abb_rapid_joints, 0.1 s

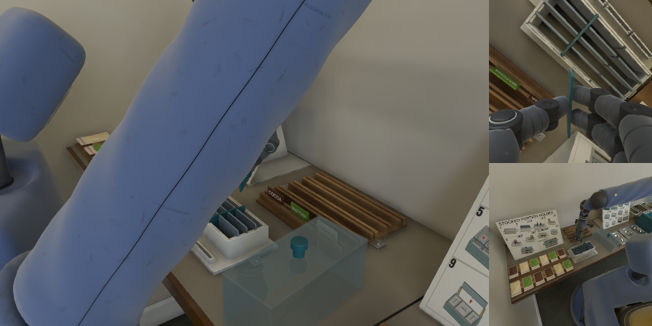R joints 144 6 -97 114 -59 48 62, 445 202 118, -2 4 -100, -85 53 4, 0, tips 0 -11 176, 15 9 178, -15 9 177. Torso joints 279. Base. Camera 234 -607 518, 23 87 -44, 97 -25 -1
MoveAbsJ [144.0,6.3,-96.7,113.9,-58.6,47.9,61.5], vmax, fine, tool0;
g_MoveTo 0.0;
Set_thumb [0.0,-11.1,175.6];
Set_index [15.2,9.1,177.5];
Set_middle [-15.2,9.3,177.3];
Set_torso [278.8];
Set_base [0.0,0.0,0.0];

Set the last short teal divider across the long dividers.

MoveAbsJ [142.2,7.3,-92.6,116.4,-59.7,47.1,80.4], vmax, fine, tool0;
Set_thumb [0.0,1.5,169.7];
Set_index [15.2,-0.4,173.1];
Set_middle [-15.2,0.0,172.8];
